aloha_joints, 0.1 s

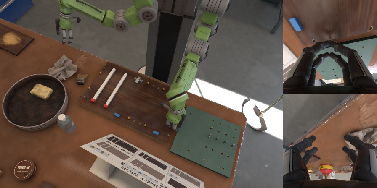R joints 78 -31 76 73 56 -126 -76, 216 -595 95, 24 -24 -94, 68 73 -1, 72, tips 18 -44 146, 18 44 146, -18 44 146, -18 -44 146. L joints -6 -9 84 27 33 -124 25, 546 186 63, 6 16 -99, -92 39 0, 0, tips 18 6 147, 18 -7 148, -18 -7 147, -18 6 148. Torso joints 650. Base. Camera 983 112 1064, -48 -12 -87, -30 95 3
[-0.112, -0.153, 1.466, 0.471, 0.584, -2.157, 0.428, 0.00, 0.018, 0.006, 0.147, 0.018, -0.007, 0.148, -0.018, -0.007, 0.147, -0.018, 0.006, 0.148, 1.357, -0.536, 1.329, 1.270, 0.973, -2.204, -1.334, 0.57, 0.018, -0.044, 0.146, 0.018, 0.044, 0.146, -0.018, 0.044, 0.146, -0.018, -0.044, 0.146, 0.650, 0.000, 0.000, 0.000]

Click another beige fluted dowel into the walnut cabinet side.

[-0.115, -0.152, 1.461, 0.472, 0.580, -2.151, 0.428, 0.00, 0.018, 0.000, 0.145, 0.018, 0.000, 0.145, -0.018, -0.002, 0.145, -0.018, -0.001, 0.144, 1.357, -0.536, 1.330, 1.270, 0.973, -2.204, -1.334, 0.58, 0.018, -0.044, 0.146, 0.018, 0.044, 0.146, -0.018, 0.044, 0.146, -0.018, -0.044, 0.146, 0.650, 0.000, 0.000, 0.000]
